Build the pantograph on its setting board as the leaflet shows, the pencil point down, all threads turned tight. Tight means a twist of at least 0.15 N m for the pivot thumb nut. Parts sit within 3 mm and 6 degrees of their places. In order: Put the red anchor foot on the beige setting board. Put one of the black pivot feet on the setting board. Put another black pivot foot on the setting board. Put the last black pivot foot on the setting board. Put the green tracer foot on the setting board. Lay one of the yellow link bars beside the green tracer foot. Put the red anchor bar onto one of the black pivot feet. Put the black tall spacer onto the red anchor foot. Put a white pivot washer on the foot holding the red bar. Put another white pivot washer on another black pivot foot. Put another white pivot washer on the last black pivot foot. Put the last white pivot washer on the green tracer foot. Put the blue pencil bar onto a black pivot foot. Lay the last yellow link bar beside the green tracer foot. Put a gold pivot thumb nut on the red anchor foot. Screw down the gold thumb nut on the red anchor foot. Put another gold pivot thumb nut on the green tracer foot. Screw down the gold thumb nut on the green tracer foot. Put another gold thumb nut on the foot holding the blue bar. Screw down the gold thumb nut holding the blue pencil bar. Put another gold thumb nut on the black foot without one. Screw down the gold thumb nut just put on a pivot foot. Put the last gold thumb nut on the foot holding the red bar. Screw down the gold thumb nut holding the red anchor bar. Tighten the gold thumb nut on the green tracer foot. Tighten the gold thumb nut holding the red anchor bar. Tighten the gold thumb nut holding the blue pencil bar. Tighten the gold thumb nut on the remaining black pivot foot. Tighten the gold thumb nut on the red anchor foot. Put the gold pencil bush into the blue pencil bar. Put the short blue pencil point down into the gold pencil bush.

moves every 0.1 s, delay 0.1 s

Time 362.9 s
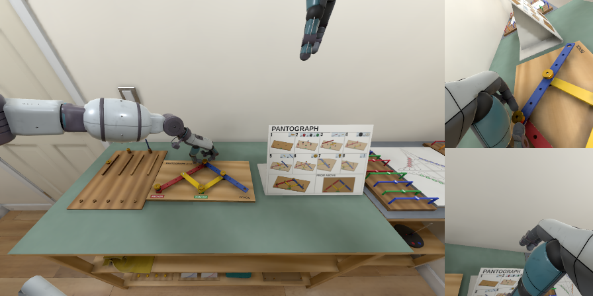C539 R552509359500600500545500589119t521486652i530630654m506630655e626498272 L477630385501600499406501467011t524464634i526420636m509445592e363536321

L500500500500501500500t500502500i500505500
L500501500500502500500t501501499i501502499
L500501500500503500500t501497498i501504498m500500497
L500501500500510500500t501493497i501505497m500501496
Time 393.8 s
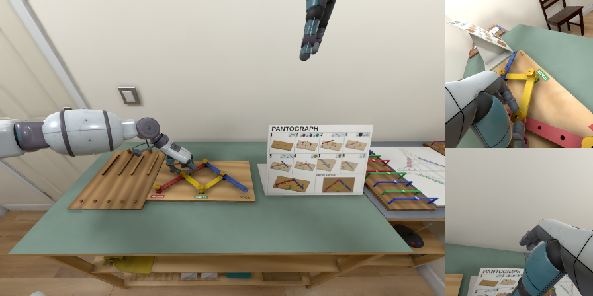C539 R552509359500600500545500589119t521486652i530630654m506630655e626498272 L454631366500600501403500523009t525463632i526423634m509446587e351545308

L502502499500556502500m500500496e539502543
L502502499500557502500t500494499i501506499m500500496
L502501499500558502500m500500496e542499539
L502502498500558502500i501507498m500499497
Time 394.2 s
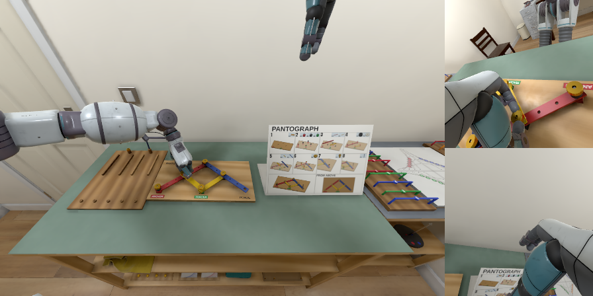C539 R552509359500600500545500589119t521486652i530630654m506630655e626498272 L455631365500600503446498584008t525463632i527424635m509445582e366546323

L501502498500557503500e538498530
L500502498500557503500
L500502498501557503500e532495522
L500502498501556503500
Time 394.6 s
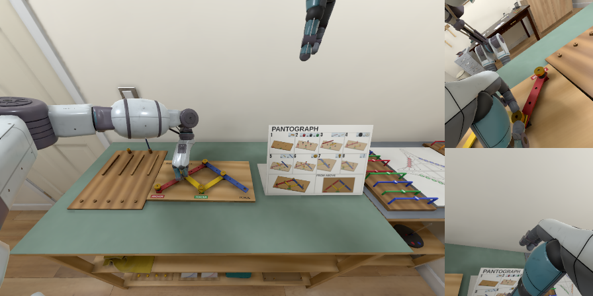C539 R552509359500600500545500589119t521486652i530630654m506630655e626498272 L455631364501600503522497598009t525463633i527424635m509445579e378545333

L500501499501548503500
L499502499500537502500e511496507
L500502500500521502500
L500502500
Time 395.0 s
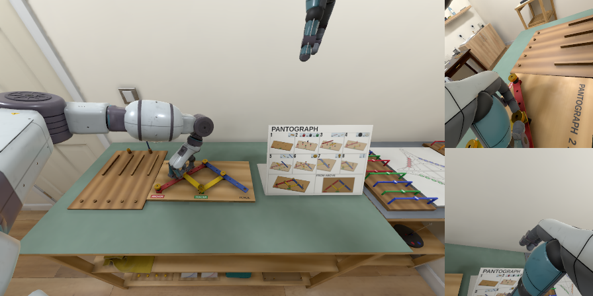C539 R552509359500600500545500589119t521486652i530630654m506630655e626498272 L455631364501600502573498568009t525463633i527424635m509445579e383543336

hold
hold
Lt500497499i501503499
Lt500501500i500501500
L500502500501499500500i500499500
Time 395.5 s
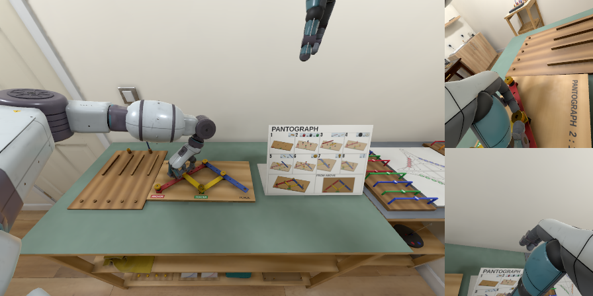C539 R552509359500600500545500589119t521486652i530630654m506630655e626498272 L455631364500600502576499566009t525464633i527423635m509445579e383543336

L500502500501497500500t500501500
L501501501500489500500t500501500i500499500
L501499501500479500500t500502500i500499500
L501498502500467500500t500505501i499496500e494502496
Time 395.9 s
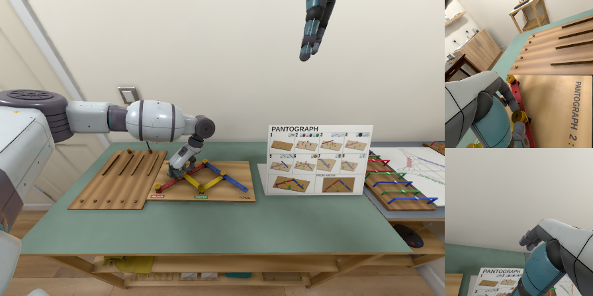C539 R552509359500600500545500589119t521486652i530630654m506630655e626498272 L455631364500600502565498576012t525465633i527422635m509445579e383544336

L501497502500458500500t500503500
L501496503499452500500
L500498503499449500500t500499500i500498500m500501503e476504484
L499499503499447499500m500501507
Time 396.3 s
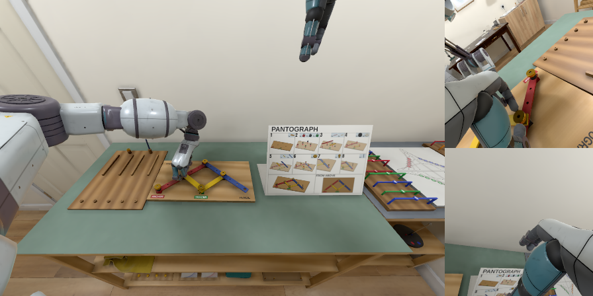C539 R552509359500600500545500589119t521486652i530630654m506630655e626498272 L455630364498600501509499600017t525468633i526418635m509445580e377545332

L498499503499447499500i500499500m500502509e468500476
L498499502499447499500t499499500m500501509
L498499502500447499500m500500506
L498500501500447499500m500499504e459499462
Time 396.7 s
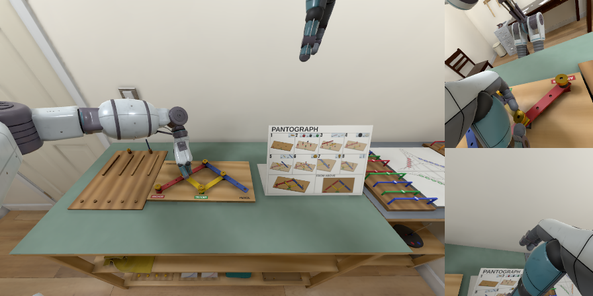C539 R552509359500600500545500589119t521486652i530630654m506630655e626498272 L455630366498600499440500580015t524467633i526417635m509447590e364546322

L497500502501447498500
L497500501501448498500
L497501500501450499500m500500501
L498501499501455499500
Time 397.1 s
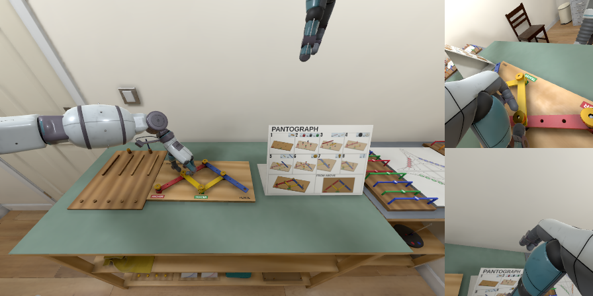C539 R552509359500600500545500589119t521486652i530630654m506630655e626498272 L454630366499600498402499522015t524467633i526417635m509446592e350545307

L498501499501460499500
L498502500501465499500
L499502500501471499500
L500501499501482499500
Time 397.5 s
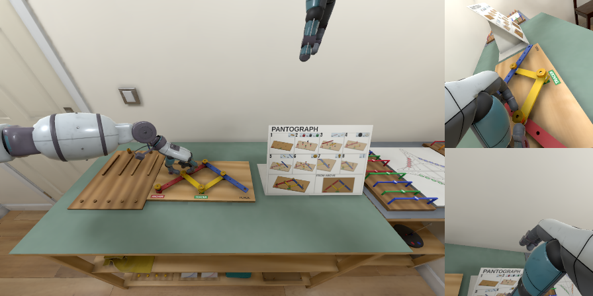C539 R552509359500600500545500589119t521486652i530630654m506630655e626498272 L453631366500600498404500473015t524467633i526417635m509446593e343545297

hold
hold
L500500500501500500500
hold
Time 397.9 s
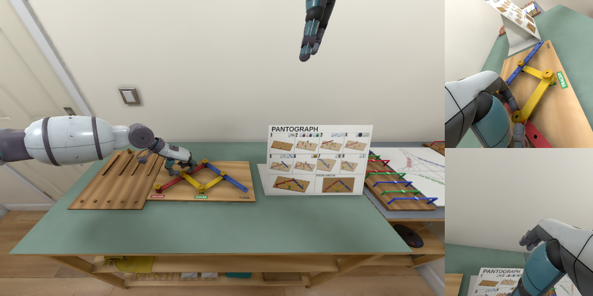C539 R552509359500600500545500589119t521486652i530630654m506630655e626498272 L453631366501600499406501467015t524467633i526417635m509446593e342544295

hold
hold
L500501500500501500500t500497500i500503500
Lt500495500i500505500
L500501500500501500500
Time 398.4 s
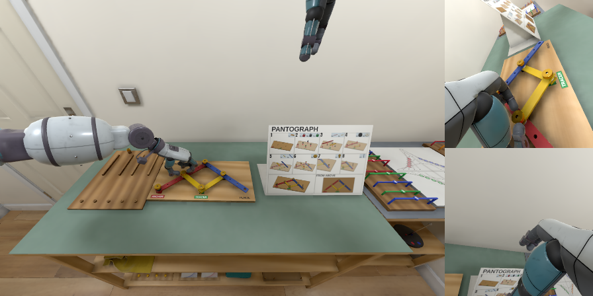C539 R552509359500600500545500589119t521486652i530630654m506630655e626498272 L453631366501600499405501467012t524465633i526419635m509446593e342544295

L500500500500502500500t500499500i500505500
Lt500501499i500501499
L501500500500505500500t501498498i501503498m500500497e502497504
L501501500500515500500t501495497i501505497m500501496e506497510
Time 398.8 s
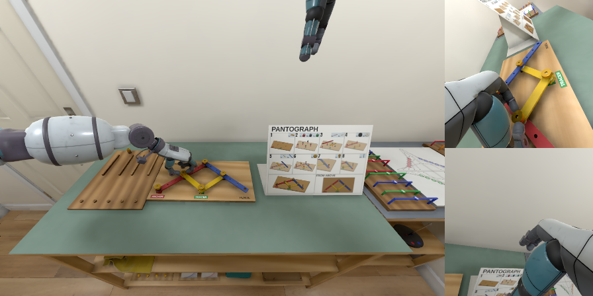C539 R552509359500600500545500589119t521486652i530630654m506630655e626498272 L453631366501600499404501471011t524465633i526421635m509446592e342544296

L501501500500526501500t501494498
L502502500500536501500t500494498i501506498m500500496
L502503500501543501500m500500496
L502503500500550501500i501506498m500500496e530503539
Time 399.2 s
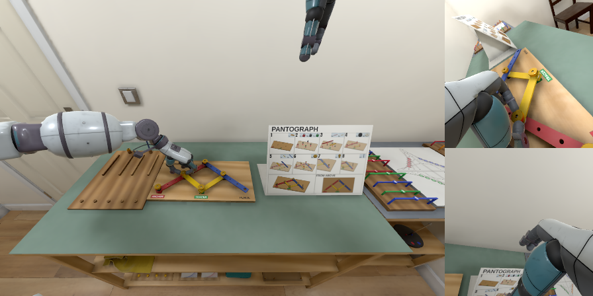C539 R552509359500600500545500589119t521486652i530630654m506630655e626498272 L454632366500600501401500515009t525463632i526422634m509446587e348545304

L502502499500554501500m500500496
L503501499500557502500t500495499m500500496e540501544
L503502498500558502500
L502501499500558502500i501506498m500500497e542499539
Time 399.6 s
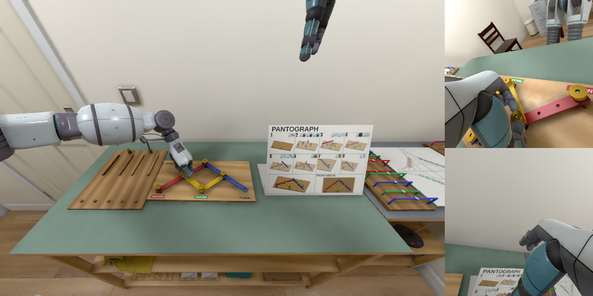C539 R552509359500600500545500589119t521486652i530630654m506630655e626498272 L455632365500600502439498579008t525463632i526422634m509446582e362546320

L501502498500557502500
L501501498501557503500m500499498e538496530
L500501498501558503500
L500501498501558503500e532494522
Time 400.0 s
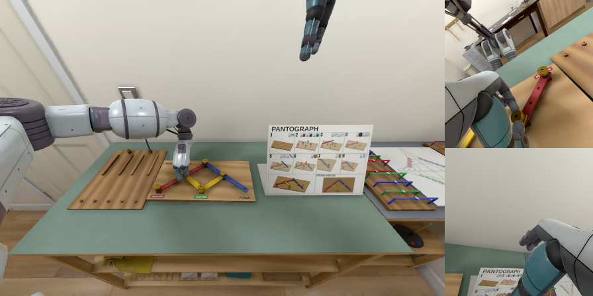C539 R552509359500600500545500589119t521486652i530630654m506630655e626498272 L455632365502600503513497599008t525463633i526423634m509446580e376545331

L499501497500556503500m500499499
L499501498500548503500
L499501499501537502500e512496507
L499501500501521502500
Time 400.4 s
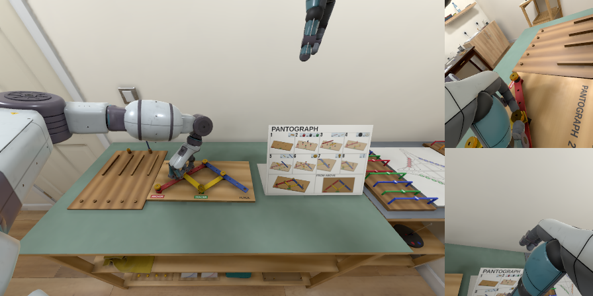C539 R552509359500600500545500589119t521486652i530630654m506630655e626498272 L455632364501600502571498570009t525463633i526423634m509445579e383543336

L500501500501509501500
Li501505499
Li501505498
Li501506498
Lt500497499i500503499
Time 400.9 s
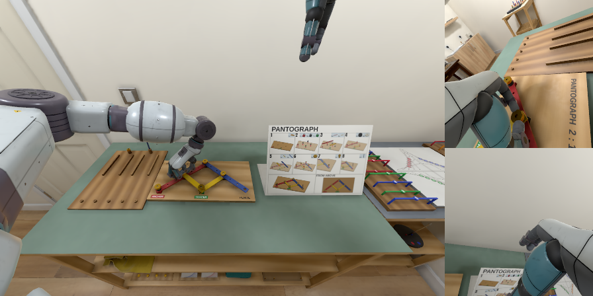C539 R552509359500600500545500589119t521486652i530630654m506630655e626498272 L455632364501600502577498564009t525463633i527423634m509445579e383543336

L500501500501499500500t500501500i500501500
Li500499500
L500501500500498500500t500501500
L501500501500493500500t500501500i500499500
L501499501500485500500t500502500i500499500
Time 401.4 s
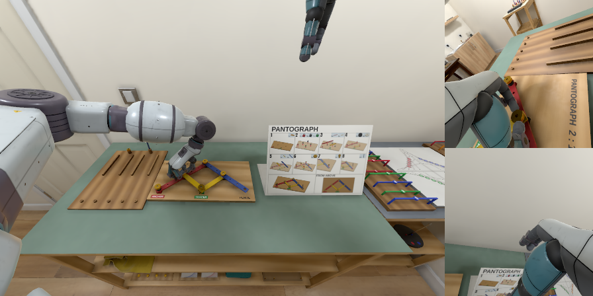C539 R552509359500600500545500589119t521486652i530630654m506630655e626498272 L455632364501600502575498566011t525464633i526421634m509445579e383543336

L501498502500473500500t500504500i500497500
L501497502499462500500t500502500e492503495
L501496503499454500500i499498500
L501496503499450500500m500501504e480501487
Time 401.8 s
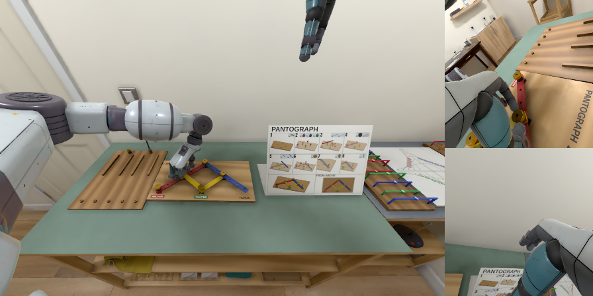C539 R552509359500600500545500589119t521486652i530630654m506630655e626498272 L455631364499600502543499590015t525467633i526418635m509445579e380544334

L499498503499447500500m500501508e475502483
L499499502499447499500i500499500m500502509
L498499502499447499500m500500508e465502473
L498499502499447499500m500500506
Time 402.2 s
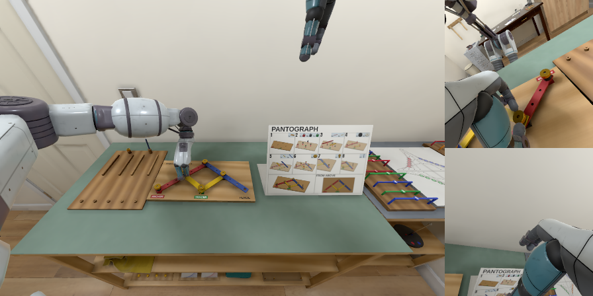C539 R552509359500600500545500589119t521486652i530630654m506630655e626498272 L455630365498600500473499596015t525467633i526417635m509446587e370545327

L498499502500447499500m500499504
L498500502501447499500e460499461
L497500501501447498500
L497500501501448498500m500500501
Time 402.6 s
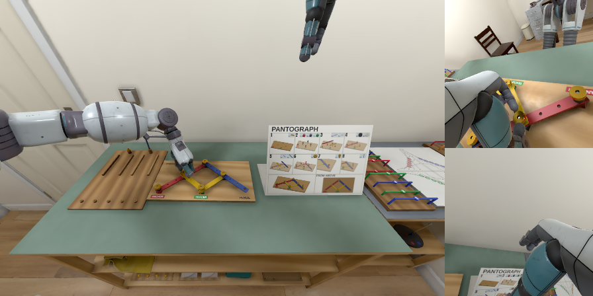C539 R552509359500600500545500589119t521486652i530630654m506630655e626498272 L455631366498600498416499554015t525467633i526417635m509446592e355545313

L497501499501452498500
L498501500501457499500
L498502500501463499500
L499502499501467500500
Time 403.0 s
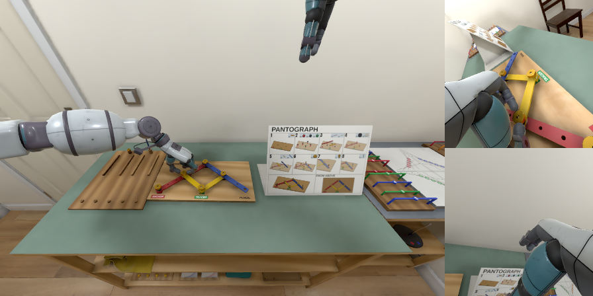C539 R552509359500600500545500589119t521486652i530630654m506630655e627498272 L454631367500600498400500494015t525467633i526417635m509446593e345545300

L499501499501476500500
L500500499501488499500
hold
hold
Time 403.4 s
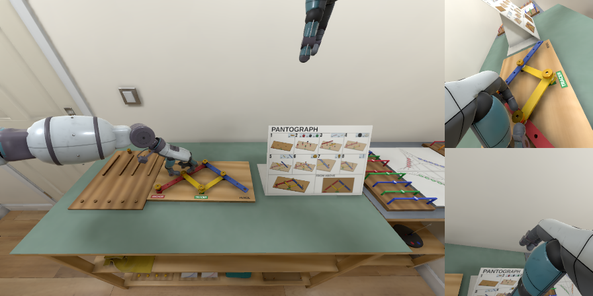C539 R552509359500600500545500589119t521486652i530630654m506630655e626498272 L453631366501600498406500467015t525467633i526417635m509446593e342545296

L501500500501500500500
hold
L500500500
Lt499499501i500501501
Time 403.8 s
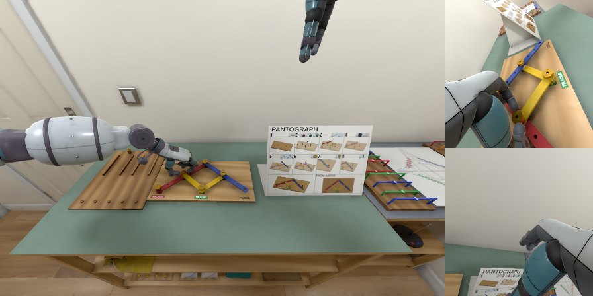C539 R552510359500600500545500589119t521486652i530630654m506630655e626498272 L453631366501600499406501467015t525467633i526417635m509446593e342545295

Lt499495501i500504501
L500499499500501500500
L500499499500502500500t500496500i501505500
L500500500500502500500t501503500i501506500
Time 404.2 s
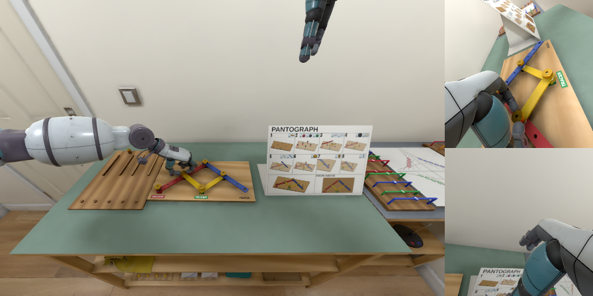C539 R552510359500600500545500589119t521486652i530630654m506630655e626498272 L453631366501600499405501468010t524463634i526420636m509446593e342545295

L500500500500502500500t501501498i501503498m500500499
L501500500500505500500t501497497i501504497m500500496
L501501500500515500500t500493497i501505497e506496511
L501502500500526501500m500500496
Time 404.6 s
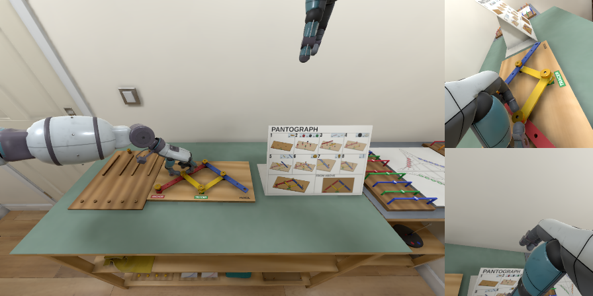C539 R552509359500600500545500589119t521486652i530630654m506630655e626498272 L454631366501600499403501476009t525464632i527422635m509446590e343544297

L501502500500537501500t500494499i501506498m500500496
L502503500500544501500m500500496
L503504500500550501500m500500496
L503504499501555501500m500500496
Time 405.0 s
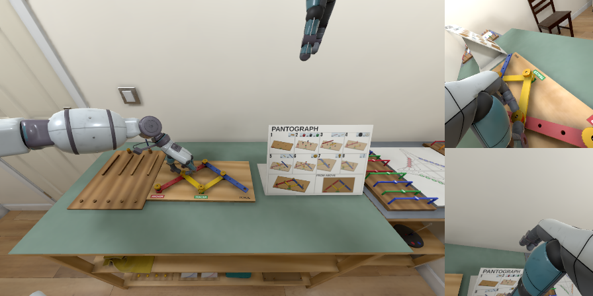C539 R552509359500600500545500589119t521486652i530630654m506630655e626498272 L454631366499600501405499532009t524463632i527423635m509446585e351544308

L502503499500558502500e541503544
L502503498500558502500t501494498m500500496
L502503498500558502500e544499540
L501503497500558502500
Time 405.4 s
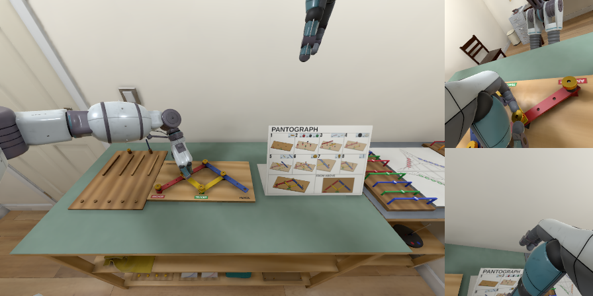C539 R552510359500600500545500589119t521486652i530630654m506630655e626498272 L455632365501600503457498590009t524463632i527423634m509445580e366546324

L500502498500559503500t501494499m500499498e539496531
L500502498501558503500
L499502498501558503500e529494520
L499502498501557503500
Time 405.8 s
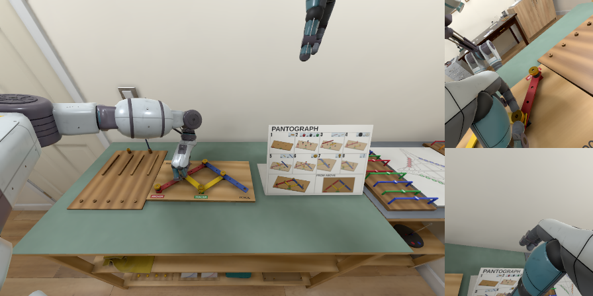C539 R552509359500600500545500589119t521486652i530630654m506630655e626498272 L455632364502600503534497594009t524463633i527423634m509444579e379544333

L499502499500549503500e517493511
L499503499500537502500
L499502500500521502500
L500502500501509501500
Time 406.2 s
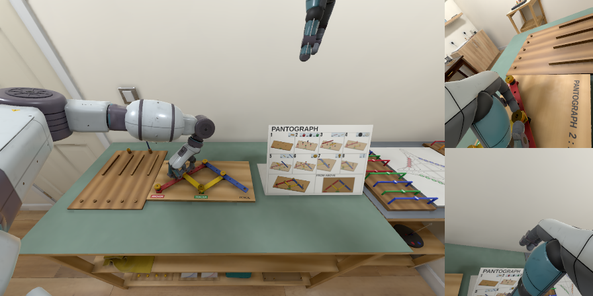C539 R552509359500600500545500589119t521486652i530630654m506630655e626498272 L455632364501600502577498563009t524463633i527423635m509444579e383542336

hold
hold
L500502500501499501500t500495499i500504499
Lt500498500i500502500
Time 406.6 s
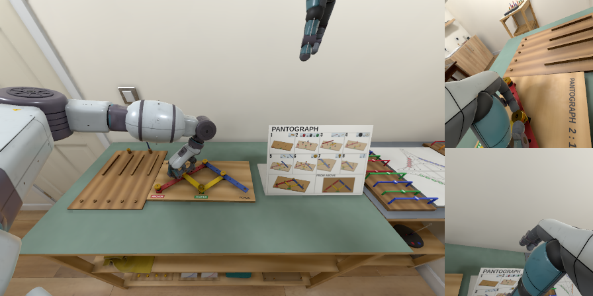C539 R552509359500600500545500589119t521486652i530630654m506630655e626498272 L455632364501600502579498562009t524463633i527423635m509444579e384542336

L500502500501498500500t500501500i500499500
L500502500500496500500
L500501501500489500500t500501500
L501500501500479500500t500501500i500499500
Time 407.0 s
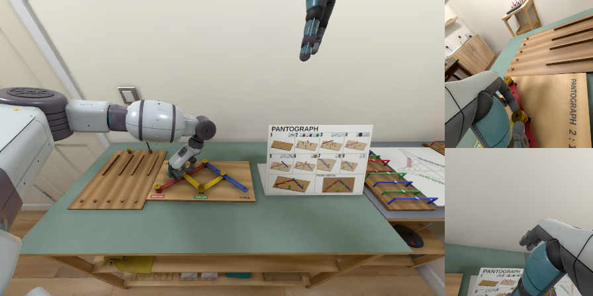C539 R552509359500600500545500589119t521486652i530630654m506630655e626498272 L455632364500600502574499567011t524464633i527421635m509444579e384542336

L501498502500466500500t500504501i500497500e494503496
L501497502499457500500t500503500i500497500
L500496503499451500500t500501500e484502490
L500498503499448500500i499498500m500501504e477503485
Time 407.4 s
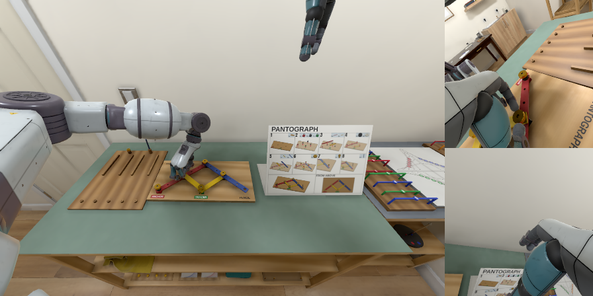C539 R552509359500600500545500589119t521486652i530630654m506630655e626498272 L455631364499600501529499596016t524467633i527418635m509444579e380544334

L499497504499446500500m500500507
L499497503499446499500m500500507e468502476
L498499502500446499500m500500508
L498499502500446499500m500500507
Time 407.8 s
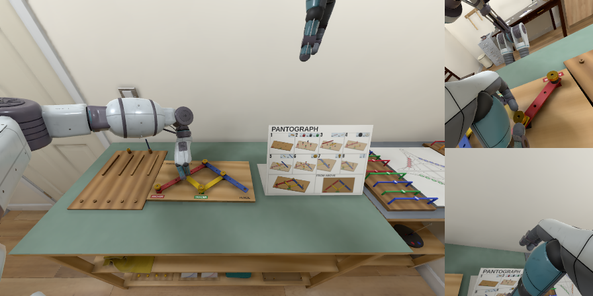C539 R552509359500600500545500589119t521486652i530630654m506630655e626498272 L455630366498600499457500591015t524467633i526417635m509445587e368545325

L498501501500446499500m500501506e459500462
L498500501501446499500
L498500501501448498500
L497501500501450498500
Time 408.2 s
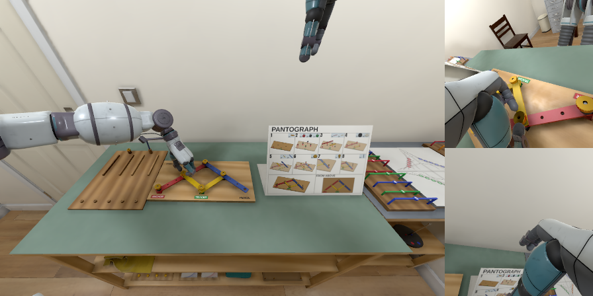C539 R552510359500600500545500589119t521486652i530630654m506630655e626498272 L455630366499600498408499539015t524467633i526417635m509446592e353545311

L497502500501454499500
L498502499501459499500
L499502499501465499500
L499502499501471499500
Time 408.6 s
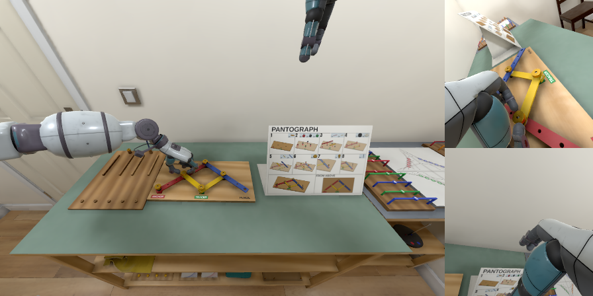C539 R552509359500600500545500589119t521486652i530630654m506630655e626498272 L454631366500600498402500482015t524467633i526417635m509446592e344545299

L499501500502482500500
L499500500502492500500
L500500500
hold
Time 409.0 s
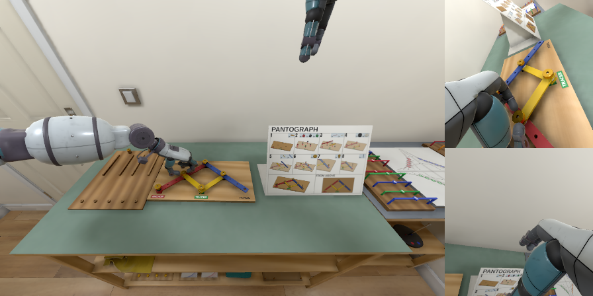C539 R552509359500600500545500589119t521486652i530630654m506630655e626498272 L453631366501600499406500466015t524467633i526417635m509446592e342544295

hold
hold
L500500499500501500500t500498500i500501500
Lt500495500i501505500
L500500499500501500500
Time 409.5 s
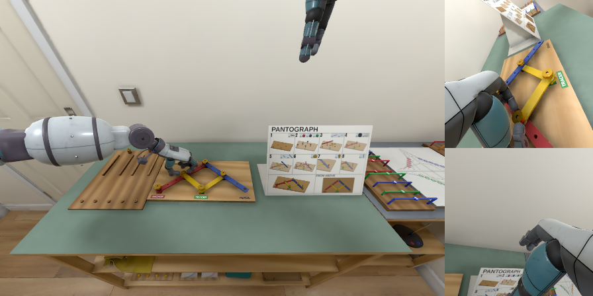C539 R552509359500600500545500589119t521486652i530630654m506630655e626498272 L453631366501600500405501467012t524465633i526418635m509446592e342544295

L500500500500502500500i501505500
Lt500502500i500501500
L501501500500504500500t500500499i500503499m500500499
L501502500500513500500t501497498i501505498m500501496e506498510
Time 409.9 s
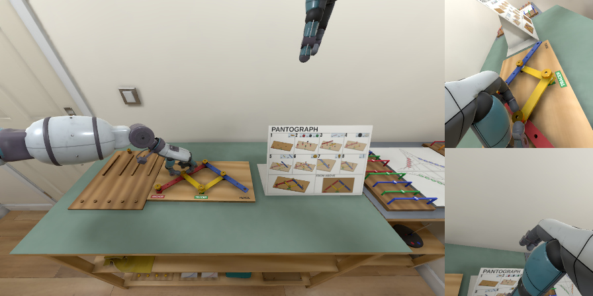C539 R552509359500600500545500589119t521486652i530630654m506630655e626498272 L453631366501600500405501470010t524464633i526421635m509446592e342545296

L501502500500525500500
L501502501500535501500t501496499m500500496
L502504500500542501500t500496499i500504498m500500496
L503504500500548501500m500500496e529502538
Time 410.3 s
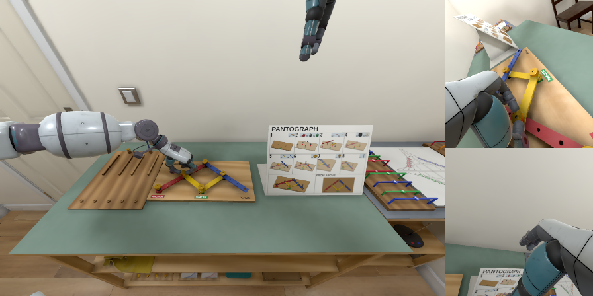C539 R552509359500600500545500589119t521486652i530630654m506630655e626498272 L454631366500600500401500513008t525463632i527423634m509446587e348544304

L503503500500552501500t500494499i501506498m500500496e534502541
L503502500500554501500m500500496
L502503499500554502500m500500496e539501540
L502503498500554502500m500500497
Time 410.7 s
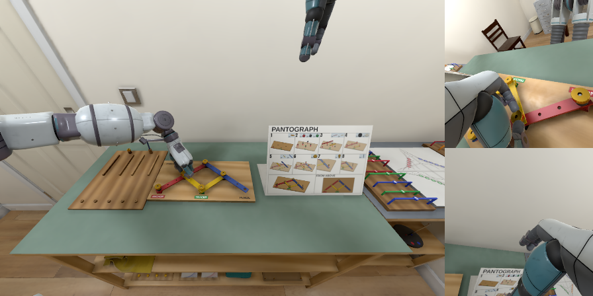C539 R552509359500600500545500589119t521486652i530630654m506630655e626498272 L455632366500600502434499575007t525462632i527423634m509447582e361545319

L502502498501554502500m500499497e540498535
L502502498501554502500
L501502498501555503500e537496528
L500502498500555503500m500498499
